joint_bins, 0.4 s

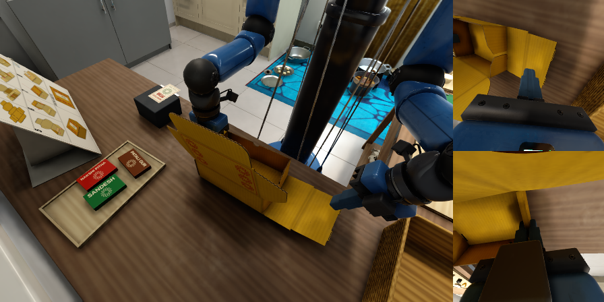R joints -8 -1 100 7 -99 9, 429 -139 821, 0 12 -99, 0 -99 -12, 9. L joints 14 -1 110 26 -109 -6, 425 205 887, 6 -41 -91, 3 91 -41, 0. Torso joints 725. Base. Camera 736 127 1308, -51 -36 -78, -60 80 2

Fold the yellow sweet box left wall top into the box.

181 129 121 163 124 80 0 156 144 65 177 132 101 0 128 128 128 128
